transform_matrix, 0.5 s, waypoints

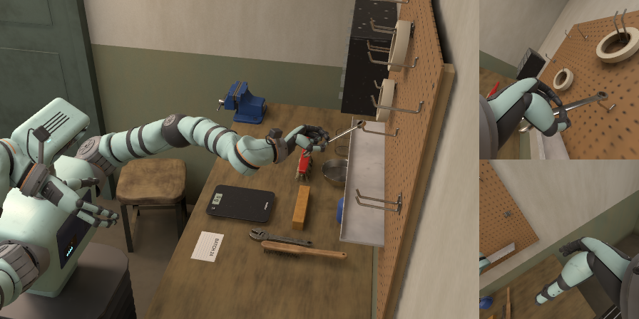R 320 -208 560, 53 68 -50, 67 -70 -24, 81, tips 13 -10 103, 18 89 104, 3 90 105. L 726 139 531, 99 3 -11, 3 -100 -6, 5, tips 15 -26 91, 15 -47 92, 5 -38 53. Camera 752 -925 1209, -18 80 -57, 98 22 0
right matrix: 0.517 0.668 0.535 0.320 0.210 -0.705 0.678 -0.208 0.830 -0.238 -0.505 0.560; gripper: 0.081; thumb: 0.013 -0.010 0.103; index: 0.018 0.089 0.104; middle: 0.003 0.090 0.105
left matrix: 0.109 0.026 0.994 0.726 -0.058 -0.998 0.032 0.139 0.992 -0.061 -0.107 0.531; gripper: 0.005; thumb: 0.015 -0.026 0.091; index: 0.015 -0.047 0.092; middle: 0.005 -0.038 0.053

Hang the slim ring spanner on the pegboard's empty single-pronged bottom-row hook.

left matrix: -0.063 0.024 0.998 0.744 -0.058 -0.998 0.020 0.141 0.996 -0.057 0.065 0.509; gripper: 0.000; thumb: 0.015 -0.032 0.088; index: 0.016 -0.041 0.089
